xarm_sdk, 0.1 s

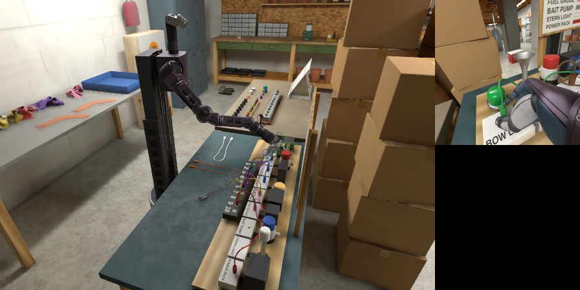R 701 -182 71, 57 51 -65, 64 -76 -3, 16, tips 12 19 105, 13 59 106, 6 37 62, -9 34 55, -18 33 50. Base. Camera 601 -1607 838, -15 85 -50, 99 17 -2
arm.set_servo_cartesian([701.4, -182.1, 70.7, -177.1, -49.4, 37.9])
arm.set_gripper_position(173)
arm.move_thumb(12.4, 19.1, 104.8)
arm.move_index(12.6, 59.2, 105.5)
arm.move_middle(5.7, 37.0, 62.1)
arm.move_ring(-8.6, 34.2, 55.2)
arm.move_little(-18.2, 32.6, 50.2)
base.move(0.0, 0.0, 0.0)

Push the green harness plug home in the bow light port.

arm.set_servo_cartesian([701.6, -181.9, 70.9, -177.1, -49.4, 37.9])
arm.set_gripper_position(80)
arm.move_thumb(12.4, 25.1, 104.8)
arm.move_index(12.6, 53.2, 105.5)
arm.move_middle(5.7, 37.0, 62.2)
arm.move_ring(-8.6, 34.2, 54.8)
arm.move_little(-18.0, 32.6, 50.2)
base.move(0.0, -0.1, 0.0)
